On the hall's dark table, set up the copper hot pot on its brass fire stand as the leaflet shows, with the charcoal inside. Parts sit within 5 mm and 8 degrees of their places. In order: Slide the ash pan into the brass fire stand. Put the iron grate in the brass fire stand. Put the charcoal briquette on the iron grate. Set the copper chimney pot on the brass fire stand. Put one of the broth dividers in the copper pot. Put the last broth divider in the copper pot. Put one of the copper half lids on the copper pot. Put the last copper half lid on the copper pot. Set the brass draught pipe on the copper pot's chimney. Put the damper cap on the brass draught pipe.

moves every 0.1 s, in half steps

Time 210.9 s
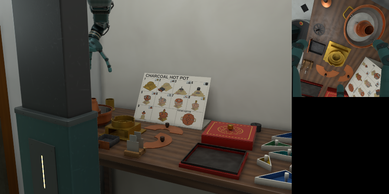C514 R434550628500600500557500582148t500416653i573542653m427542653e453472580

hold
R500502500
R499510502504494501500
R496526505508486500500
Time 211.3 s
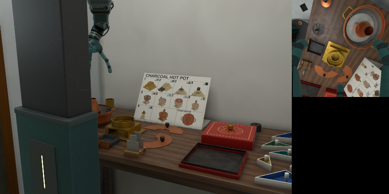C514 R434552628500600502554499584148t500416653i573542653m427542653e453473580

R493542508513476500500
R491556510517468499500
R487568509519460499500e485578479
R484578504519450499500e484600468
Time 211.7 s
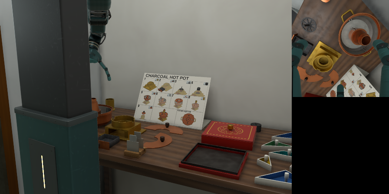C514 R432565630498599514529487595148t500416653i573542653m427542653e450484577

R483584495521444498500e484600462
R484584485521440498500e484598456
R485586473518434497500e489596445
R487584461516432496500e491598439
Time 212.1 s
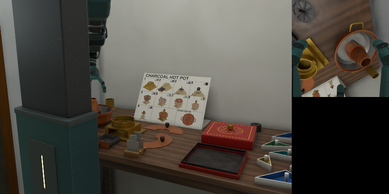C514 R428584626490596525482473595148t500416653i573542653m427542653e447506568

R490578449512432493500
R497572441509434492500
R502562436507438492500
R507552433505442491500
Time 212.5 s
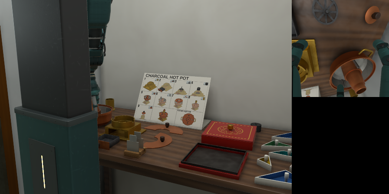C514 R428599613483595524439470573148t500416653i573542653m427542653e447525552

R509542434501448490500
R513534443498458491500
R512524453498468491500
R510516465498476493500
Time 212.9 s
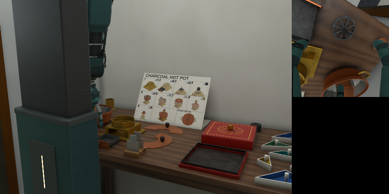C514 R430606601483597518418475551148t500416653i573542653m427542653e449535539

R506510479499486496500
R503504490501494498500
hold
hold
hold
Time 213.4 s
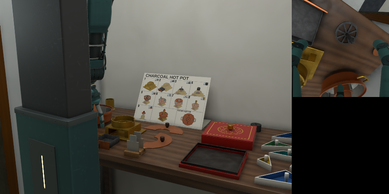C514 R431607599483597518415477547148t500416653i573542653m427542653e449537536

R502488494500494487500t500504500i496498500m504498500
R507480483499486475500t500510500i492495500m508495500
R520490462501470475500t500512500i490494500m510494500
R533504439496454484500t500510500i491495500m509495500
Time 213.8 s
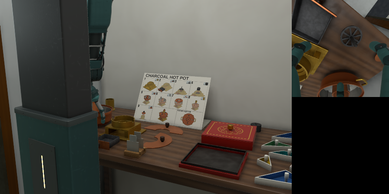C514 R432604597493598517409487540137t500423653i566538653m434538653e448539532

R540514426483450487500t500506500i491495500m509495500
R542520427470454487500t500505500i491495500m509495500
R542522429478462491500t500505500i491495500m509495500
R539522432493472496500t500506500i491495500m509495500
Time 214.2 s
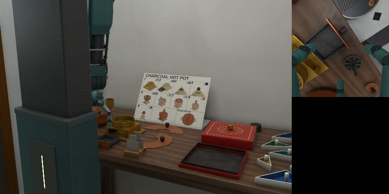C514 R442608579499600500400499503110t500434653i554531653m446531653e453544520

R528516446501482498500t500507500i490494500m510494500
R518510461500490500500t500508500i490494500m510494500
R510506480t500508500i490494500m510494500
Rt500508500i490494500m510494500
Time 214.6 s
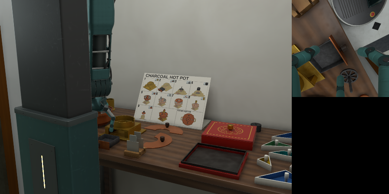C514 R447611569500600500400500494086t500443653i542524653m458524653e458547510

Rt500508500i490494500m510494500
Rt500508500i491495500m509495500
Rt500511500i495497500m505497500
Rt500512500i496498500m504498500
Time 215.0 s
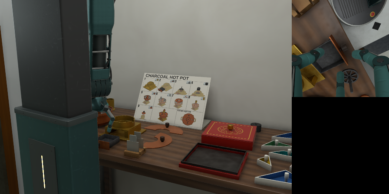C514 R447611570500600499400500494063t500454653i532518653m468518653e458547510

Rt500512500
Rt500506498i490495497m509495497
Rt500501500i500500499m500500499
R501516498t500501500i502501500
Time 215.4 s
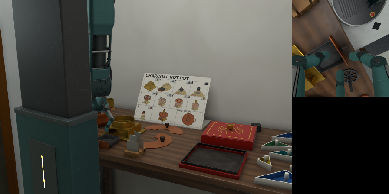C514 R447611570500600500400500495047t500464652i526515651m474515651e458547510

R501538496m496502501
R503554497
R502558499
R501552498
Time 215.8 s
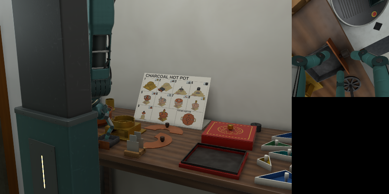C514 R447621569500600499400500494052t500465652i530517652m470517652e458547511

R500540500
R500522500
R500508500
hold
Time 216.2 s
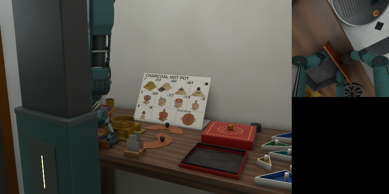C514 R447627569500600500400500495050t500466652i530517652m472516652e457547512

Rt500500501
Rt500504500i496498500m503498500
Rt500505500m503498501
Rt500506500i496498500
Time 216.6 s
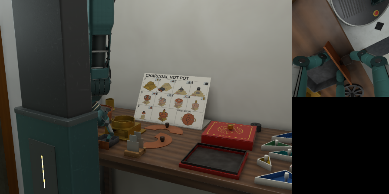C514 R447627569500600500400500495045t500470653i528516653m473515653e457547512

Rt500501500i501500500m504498500
Rt500499500m505497500
Rm505497500
Rm505497500
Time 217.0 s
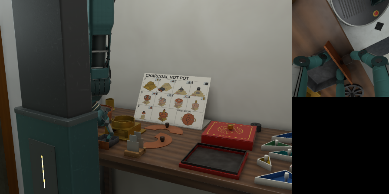C514 R447627569500600500400500495044t500470653i529517653m477513653e457547513

Rt500507498i492496498m507496497
Rt500515495i482489493m516491492
Rt500521491i473484487m524486485
Rt500518491i472484485m523487485
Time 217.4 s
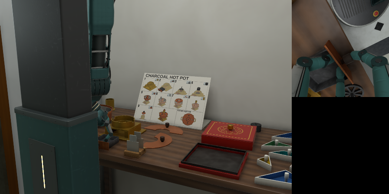C514 R447627569500600499400500495031t500481649i530517653m484509650e457547513

Rt500514493m520488487
Rm518490489
Rt500509496
R501490502
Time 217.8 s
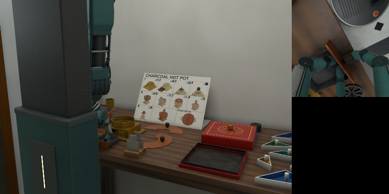C514 R447627569500600499400500494028t500484648i531518653m486508649e457547513

R503478505
R507480512
R514488525
R516496532
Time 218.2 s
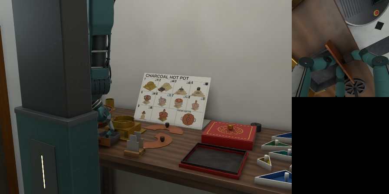C514 R449624573500600499400500495028t500484648i531518653m486508649e457546514

R516500532
R510498522502500499500
R506498508
hold
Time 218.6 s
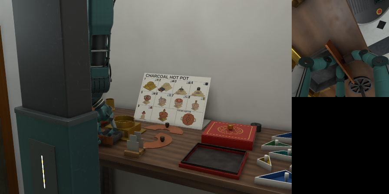C514 R451624577500600500400500495028t500484648i531518653m486508649e456546517

hold
hold
R499500502498502501500
R499504502
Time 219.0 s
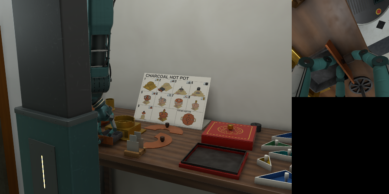C514 R451624577500600499400499495028t500484648i531518653m486508649e456545518

R501504504498502501500
R504500507
R505498510
R505498510
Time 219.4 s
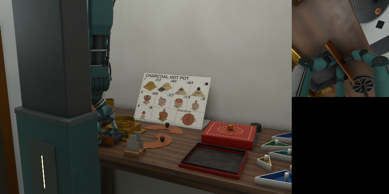C514 R452624578499600498400499496028t500484648i531518653m486508649e456545520

R505498510
R505498510
hold
R501500502
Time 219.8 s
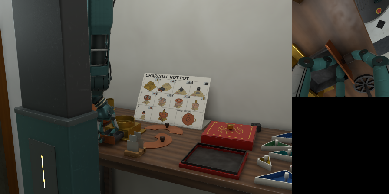C514 R453624580499600498400499496028t500484648i531518653m486508649e456544522

hold
hold
R501498502
R512498522
R523498542
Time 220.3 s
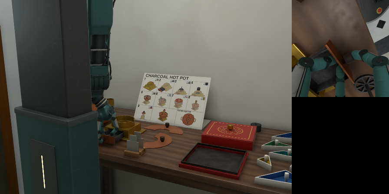C514 R454624582499600498400499496028t500484648i531518653m487508649e456543524

R527498552
R525500551
R521500542
R514500529
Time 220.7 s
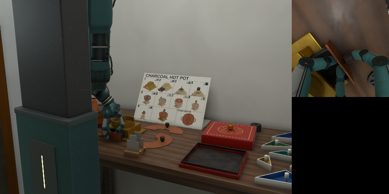C514 R459625593499600498400499496028t500484648i531518653m487508648e456539535

R508500515
hold
hold
hold
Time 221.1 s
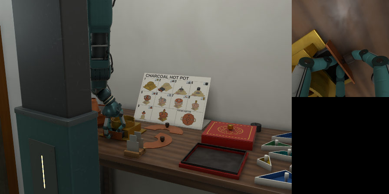C514 R460625595499600498400499496027t500484648i531518653m487507648e456537538

R500502500500500500500t500505497i471484487m513493492
Rt500496501i482489494m501499499
Rt500485504i494497499m488507503
Rt500482505i499499500m483510504
